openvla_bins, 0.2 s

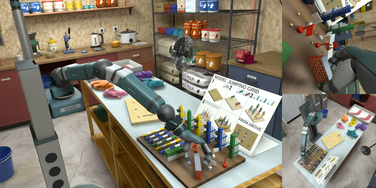R 231 281 942, 6 99 -14, 100 -7 -3, 46, tips 15 17 124, 21 77 125, 4 77 125. Base. Camera 684, -7 -93 -37

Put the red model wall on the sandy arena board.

128 128 128 128 128 128 96 128 132 128 128 124 128 128 124 128 128 128 128
